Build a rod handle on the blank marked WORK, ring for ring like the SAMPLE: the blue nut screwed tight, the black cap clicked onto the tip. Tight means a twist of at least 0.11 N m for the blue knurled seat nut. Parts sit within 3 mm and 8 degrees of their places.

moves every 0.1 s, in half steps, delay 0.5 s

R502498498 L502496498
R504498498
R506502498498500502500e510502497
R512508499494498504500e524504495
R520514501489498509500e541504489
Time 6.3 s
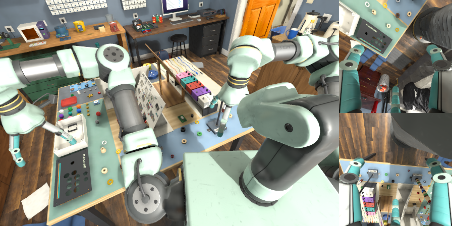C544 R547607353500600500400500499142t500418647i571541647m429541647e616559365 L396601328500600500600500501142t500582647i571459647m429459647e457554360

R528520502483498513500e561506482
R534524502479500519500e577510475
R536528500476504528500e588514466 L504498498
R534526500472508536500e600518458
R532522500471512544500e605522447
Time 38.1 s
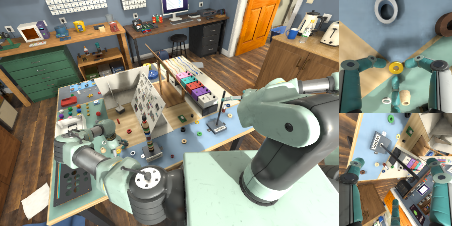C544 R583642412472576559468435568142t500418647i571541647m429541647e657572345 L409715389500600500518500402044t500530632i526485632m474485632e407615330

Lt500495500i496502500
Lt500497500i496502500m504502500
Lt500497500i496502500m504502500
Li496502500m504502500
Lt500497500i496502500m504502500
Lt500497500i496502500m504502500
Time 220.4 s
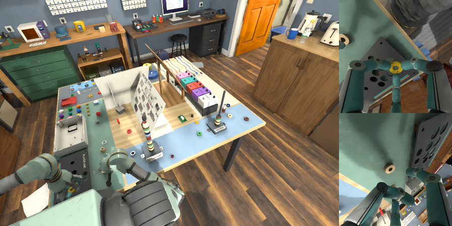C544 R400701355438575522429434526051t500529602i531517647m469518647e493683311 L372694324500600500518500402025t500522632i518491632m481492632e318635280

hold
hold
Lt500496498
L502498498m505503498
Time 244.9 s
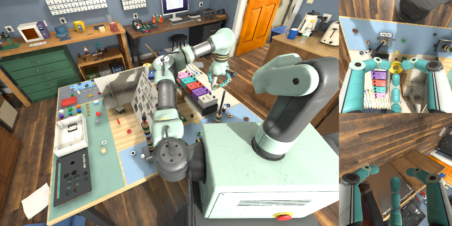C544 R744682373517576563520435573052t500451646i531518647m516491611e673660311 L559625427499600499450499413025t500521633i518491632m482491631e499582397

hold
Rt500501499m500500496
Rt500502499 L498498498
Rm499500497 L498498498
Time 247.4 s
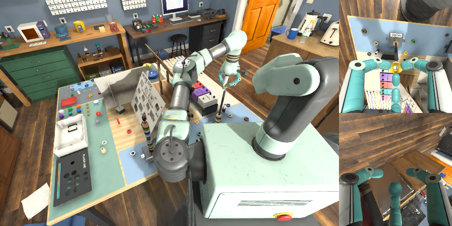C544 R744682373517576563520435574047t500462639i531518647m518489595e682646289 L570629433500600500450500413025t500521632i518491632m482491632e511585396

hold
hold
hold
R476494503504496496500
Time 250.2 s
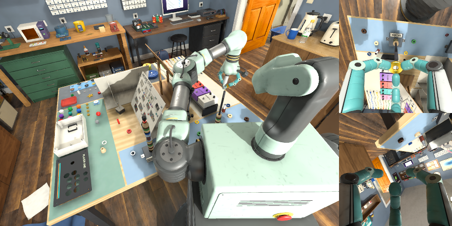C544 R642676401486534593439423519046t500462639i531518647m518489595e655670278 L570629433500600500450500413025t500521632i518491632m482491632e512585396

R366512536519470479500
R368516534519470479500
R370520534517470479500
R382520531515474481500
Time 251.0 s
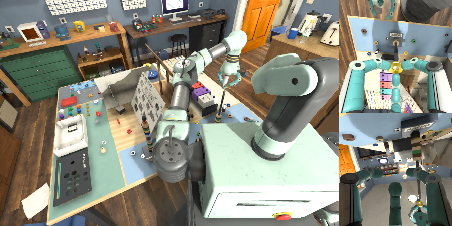C544 R598679414462521590423439482046t500462639i531518647m518489595e642682294 L570629433500600500450500413025t500521632i518491632m482491632e512585396

R462498534502494498500e475508548
R465498546e470508558
R465498554e466506562
R467498552500500500500e468504558
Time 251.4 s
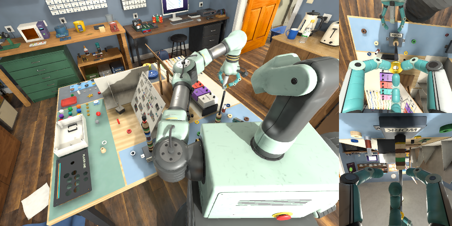C544 R580682419452518586421450466046t500462639i531518647m518489595e637685305 L570629433500600500450500413025t500521632i518491632m482491632e512585396

R473496544
R482496525
hold
hold
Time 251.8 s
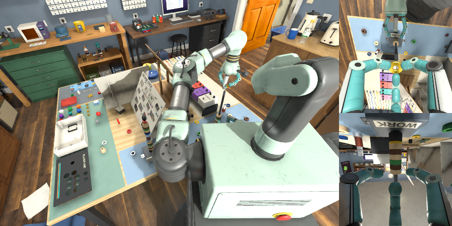C544 R574683425450517585421451463046t500462639i531518647m518489595e634686311 L570629433500600500450500413025t500521632i518491632m482491632e512585396

hold
hold
Rt500503499i495497500
Rt500511499i496498501
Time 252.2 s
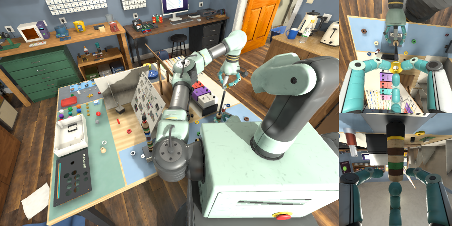C544 R570683432450517585421451464046t500462639i531518647m518489595e629686319 L570629433500600500450500413025t500521632i518491632m482491632e512585396

Ri496498501
Rt500510499i496498501
Rt500510499i496498501
Rt500510499i496498501
Rt500510498i496497501
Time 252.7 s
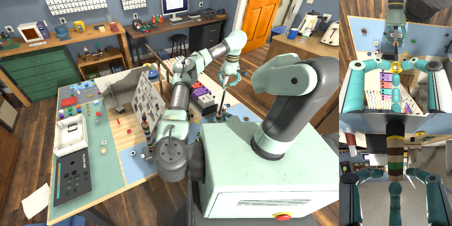C544 R570683432450517585421451464045t500463638i530517647m518489595e629686319 L570629433500600500450500413025t500521632i518491632m482491632e512585396

R496496498t500512496i496497501
Rt500512495i497496501
Rt500512495i497494500
Rt500512495i496493499
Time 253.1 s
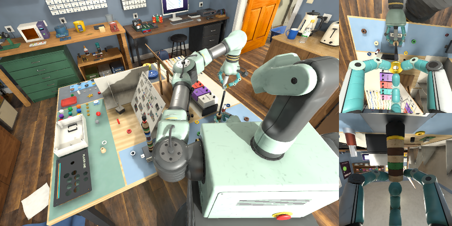C544 R570683432450517585421451464033t500476637i525514648m518489595e629686319 L570629433500600500450500413025t500521632i518491632m482491632e512585396

Rt500512495
Rt500512495
R490492497 L496500496
R490478497 L496512494
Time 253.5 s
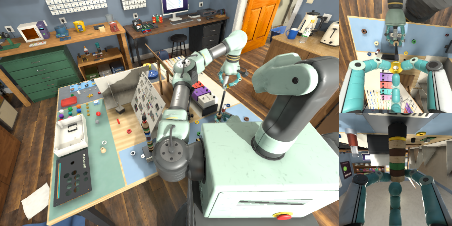C544 R571683432450518585421451464029t500481638i524516651m518489595e629686319 L571629433500600500450500413025t500521632i518491632m482491632e512585396

R490464499 L494526494500498498500
R490450499 L494534492
R490444499 L494532494
R490442497 L494528494
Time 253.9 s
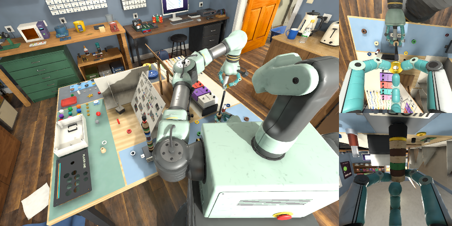C544 R571683432451518585421451464029t500482639i524516651m518489595e629686319 L571629433500600500450500413025t500521632i518491632m482491632e512585396

R490440497 L496526496
R490442499 L496528496
R490442499 L496532496
R490442499 L496546496e502544502
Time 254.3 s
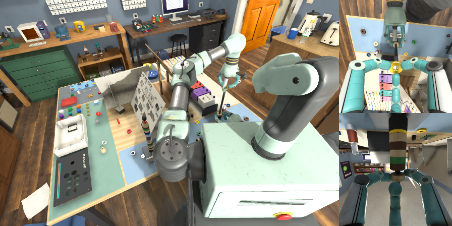C544 R571678432451518585421451464029t500482640i524516651m518489595e629686321 L570634432500600500451500413025t500521632i518491632m482491632e510589397

R490442497 L496556498e504554502
R490442497 L496560498
R490444497 L496554496
R490444499e488496533 L496542496
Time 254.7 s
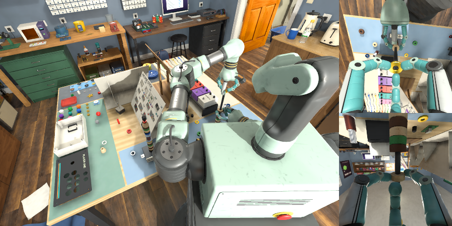C544 R571671432451518585420451464029t500482640i525516651m518489595e628686323 L570638432500600500451500413025t500521632i518491632m482491632e509591397

R488448497 L496530496
R490462497 L496516496
hold
hold
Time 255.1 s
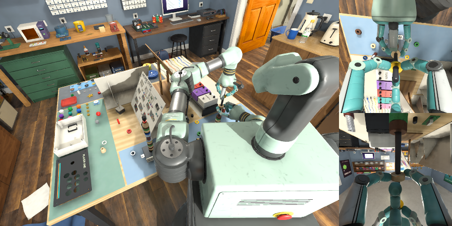C544 R571662432451518585421451464029t500482640i525516651m518489595e628685327 L570648432500600500451500413025t500521632i518491632m482491632e509599398

hold
hold
hold
hold
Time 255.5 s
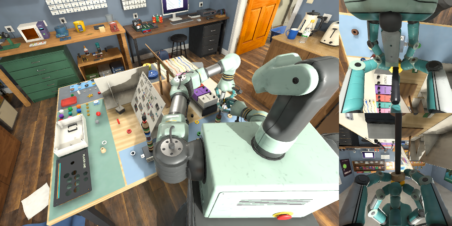C544 R571654432451518585420451464029t500482640i525516651m518489595e627684331 L570654432500600500451500413025t500521632i518491632m482491632e508604398

hold
L494496498
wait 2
Lt500498499i496502498m503501499
Lt500500499i499500500m500501500
Lt500502500i501499500m499499500
Lt500503500i503498500m497498500
L496496496t500505500i504498499m496497500
Lt500508500i507496500m493496500
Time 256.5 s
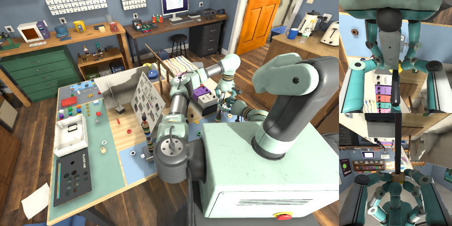C544 R571654432451518585421451464029t500482640i525516651m518489595e627684331 L570654432500600500451500413025t500521632i518491632m482490632e508604398

Li506496500
Lm496497500
hold
hold
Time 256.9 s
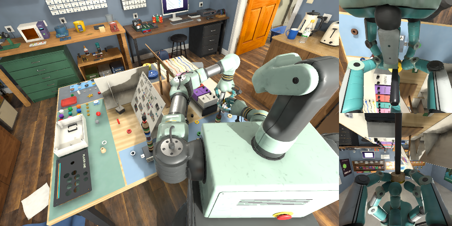C544 R571654432451518585421451464029t500482640i525516651m518489595e627684331 L570654432500600500451500413029t500523632i520490632m480489632e508604398

hold
hold
R490508497 L496478496
R490526497 L496456496
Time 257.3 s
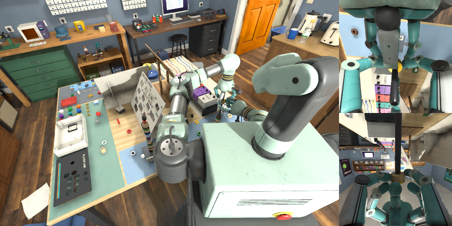C544 R571654432451518585421451464029t500482640i525516651m518489595e627684331 L570654432500600500451500413044t500531632i526486632m474485632e508604398

R490542497 L496428498
R488552497 L496412498
R488552497 L498402498
R488552497 L496404496
R488552497 L496418496
R488552497 L496436496
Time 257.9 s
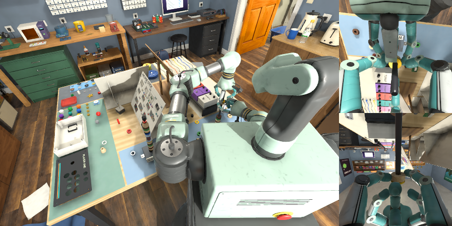C544 R571656432451517585421451464029t500483639i524517651m518489595e627684330 L570650432500600500451500413045t500531632i526485632m474485632e508602398

R488554497 L496460496
R488554499
R488552499
R490552497e495504486
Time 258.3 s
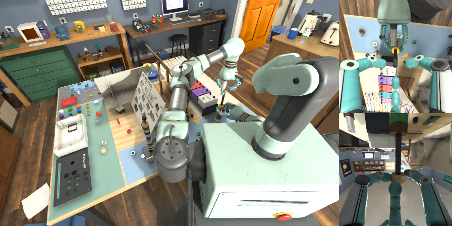C544 R571666432451517585421451464029t500483639i524517651m518489595e628685325 L570633432500600500451500413045t500531632i526485632m474485632e509587397

R490552497
R490546497
R490532497
hold
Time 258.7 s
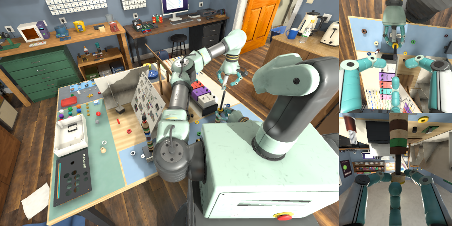C544 R571675432451517585421451464029t500483639i524517651m518489595e629686322 L570628432500600500451500413045t500531632i526485632m474485632e510584396

hold
hold
hold
Rt500492500i506503500
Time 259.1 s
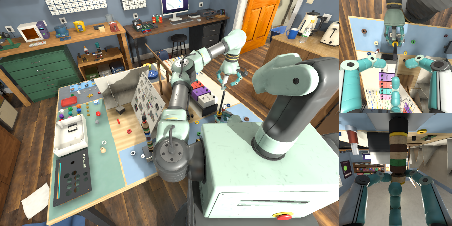C544 R571682432450517585421451464029t500483639i524517651m518489595e629686320 L570628432500600500451500413045t500531632i526485632m474485632e510584396

Rt500492501i505501499
Rt500494500i506500499
Rt500494499i505501498
R498498498t500494499
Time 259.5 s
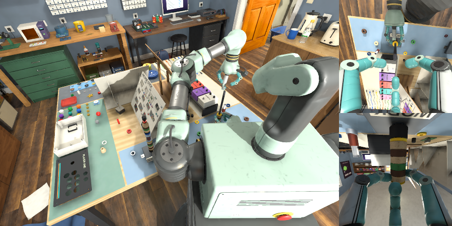C544 R571683432450517585421451464029t500483639i524517651m518489595e629686319 L570628432500600500451500413045t500531632i526485632m474485632e510584396

Rt500494499i500501498
Rt500492500
Rt500491501i499500499
Ri500500499
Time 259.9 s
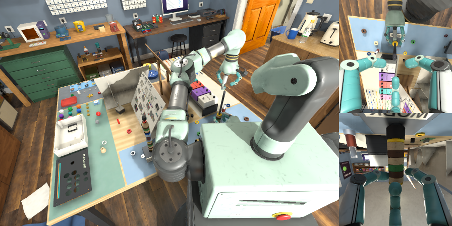C544 R570684432450517585421451464037t500475639i530517650m518489595e629686319 L569628432501600500451500413045t500531632i526485632m474485632e510584396

hold
Ri501500499
hold
Rt500501499
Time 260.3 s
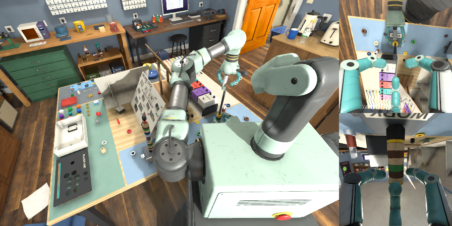C544 R570684432450517585421451464044t500466638i530518648m518489595e629686319 L570628432500600500451500413045t500531632i526485632m474485632e510584396

R500498496
R507498482
R516496467
R527496450
R532496442
R530498442
R525498452
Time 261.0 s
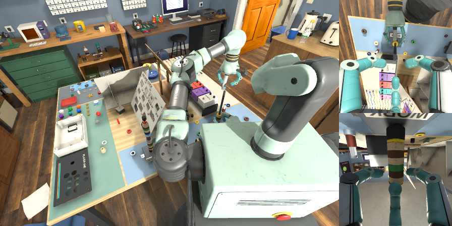C544 R570684432450517585421451464047t500462639i531518647m518489595e629686319 L570628432500600500451500413045t500531632i526485632m474485632e510584396

R514498471
R505498486
hold
R498496498
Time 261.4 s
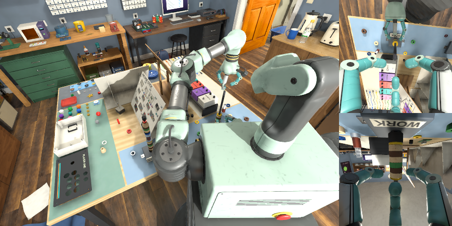C544 R574684425450518585421451464047t500462638i531518647m518489595e633686313 L570628432500600500451500413045t500531632i526485632m474485632e510584396

hold
Rt500503500m499501506
Rt500512498m497502508
Rt500512498m497502508
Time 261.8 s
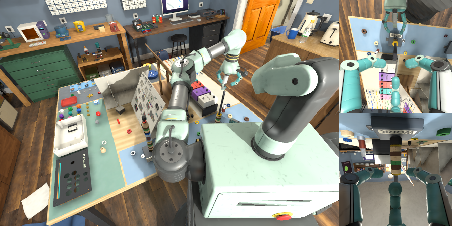C544 R578684419450517585421451464047t500462638i531518647m518489595e637685307 L570628432500600500451500413045t500531632i526485632m474485632e510584396

Rm497502508
Rm496502508
Rm496502508
Rm496503508
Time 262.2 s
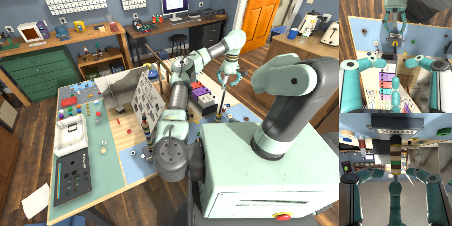C544 R578684419450517585421451464043t500467638i531518647m517490599e637685307 L570628432500600500451500413045t500531632i526485632m474485632e510584396

Rm496503508
Rm495503507
Rm495503507
Rm494503507
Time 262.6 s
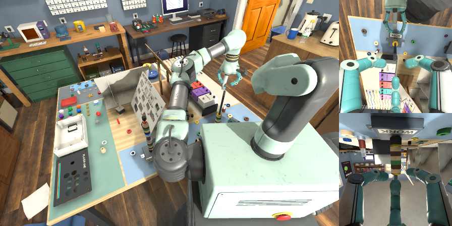C544 R578684419450517585421451464035t500475636i531518647m513492608e637685307 L570628432500600500451500413045t500531632i526485632m474485632e510584396

Rm494503507
Rm494503507
Rm494504506
Rt500509500m504498500
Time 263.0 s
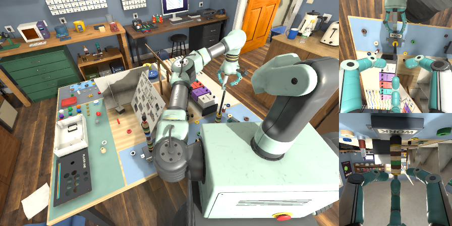C544 R578684419450517585421451464031t500475636i531518647m508496617e637685307 L570628432500600500451500413045t500531632i526485632m474485632e510584396

Rt500504504m493504506
Rt500511497m493504506
Rt500512495m493504506
Rt500512495m492504506
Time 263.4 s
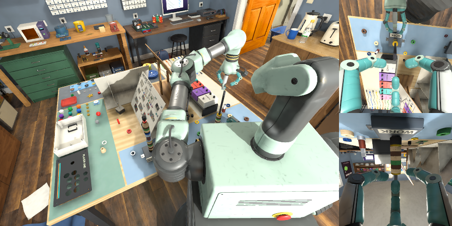C544 R578684419450517585421451464025t500475636i531518647m501499626e637685307 L570628432500600500451500413045t500531632i526485632m474485632e510584396

Rt500512494m492504505
Rt500511494m492504505
Rt500511493m492505505
Rt500510492m492505504
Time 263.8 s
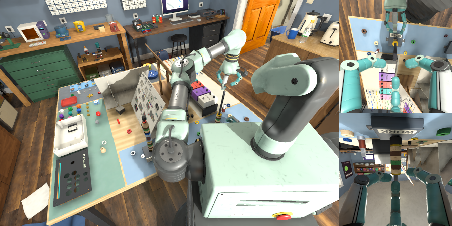C544 R578684419450517585421451464022t500485636i531518647m495503632e637685307 L570628432500600500451500413045t500531632i526485632m474485632e510584396

Rt500510492m492505504
Rt500510492m491505504
Rt500509491m491505503
Rt500509491m493504503
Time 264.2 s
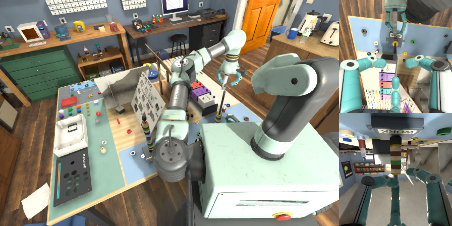C544 R578684419450517585421451464018t500500629i531518647m487507638e637685307 L570628432500600500451500413045t500531632i526485632m474485632e510584396

Rt500508490m495503502
R500496498t500508490m496502502
R510488499494502502500t500506491
R522478503488502505500t500504494
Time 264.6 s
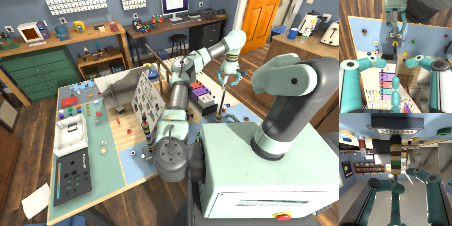C544 R578684419450517585421451464035t500513619i531518647m476514644e637685307 L570628432500600500451500413045t500531632i526485632m474485632e510584396

R538464506480504507500t500501496
R549456511472504508500t500500497
R555452517467506510500t500500497e541478552
R558454524463506512500t500500497e548470565
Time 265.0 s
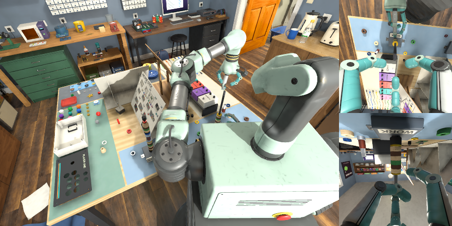C544 R578684419450517585421451464047t500524606i531518647m470517646e637685307 L570628432500600500451500413045t500531632i526485632m474485632e510584396

R554462535461506514500t500500497e547466577
R545470543459506515500
R533484552457508515500
R522496561457508513500t500501501
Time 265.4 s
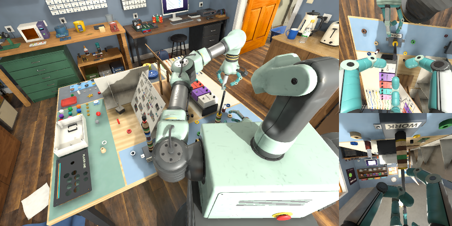C544 R585678421451526583423443472049t500526600i531518647m469518647e641683309 L570628432500600500451500413045t500531632i526485632m474485632e510584396

R510510571459508513500
R501520580459506515500
R491530587459506515500t500501502e471468608
R488536591459508515500e459466609
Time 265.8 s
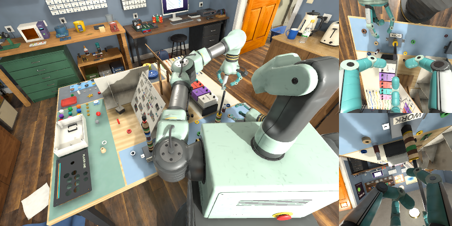C544 R594673427451541577427432490049t500526597i531518647m469518647e649678321 L570628432500600500451500413045t500531632i526485632m474485632e510584396

R486538591459508513500t500501502e451464607
R485536589461508512500t500501502e446458606
R487532579465506512500t500500503
R488528569469506510500t500500502
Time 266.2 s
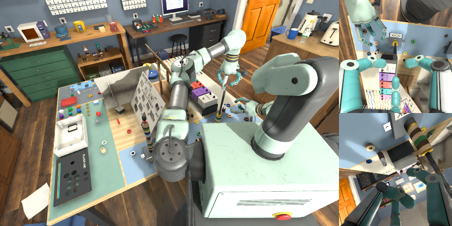C544 R596677442450556566434426514050t500527598i531518647m469518647e650670343 L570628432500600500451500413045t500531632i526485632m474485632e510584396

R491520551476504507500
R492512535484502505500
R495506518490502503500
R497502510
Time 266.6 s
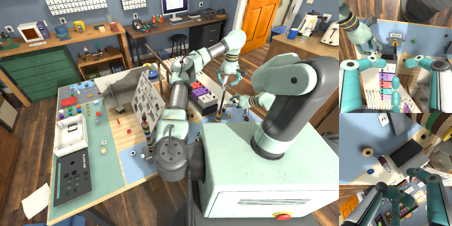C544 R594683456448566555441426532051t500528601i531518647m469518647e644665356 L570628432500600500451500413045t500531632i526485632m474485632e510584396

hold
hold
R498496498500500500500
hold
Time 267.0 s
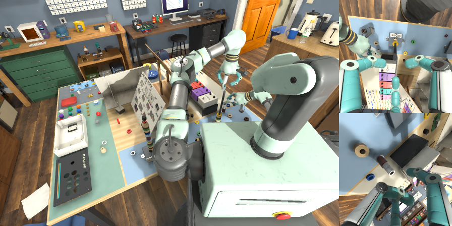C544 R592688465445570546445429544050t500528602i531518647m469518647e637658369 L570628432500600500451500413045t500531632i526485632m474485632e510584396

R498496498
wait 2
R498516496
R496534496
R498548496498502500500
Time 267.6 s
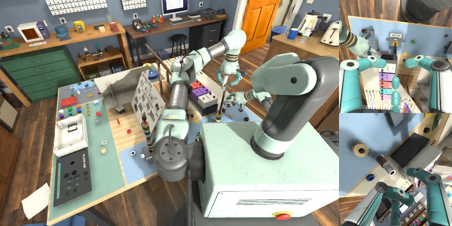C544 R592688465446571545445429545050t500528602i531518647m469518647e636657370 L570628432500600500451500413045t500531632i526485632m474485632e510584396

R498548496
R500540496
R498528496500500500500
R498514496
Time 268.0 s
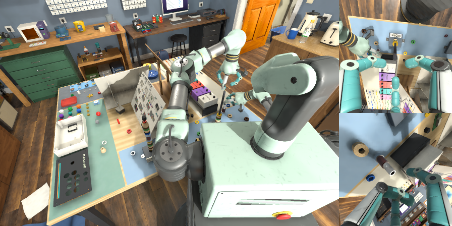C544 R592690465445571545445429545051t500528602i531518647m469518647e636657370 L570628432500600500451500413045t500531632i526485632m474485632e510584396

hold
hold
R498496498
hold
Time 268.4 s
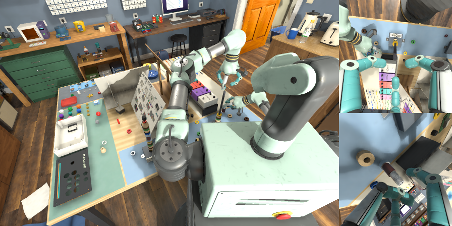C544 R592699465446571545446430546050t500528602i531518647m469518647e633660368 L570628432500600500451500413045t500531632i526485632m474485632e510584396

Ri495497500m505497500
Ri496498501m504498501
Ri496498501m504498501
Ri496498501m504498501
Ri496498501m504498501
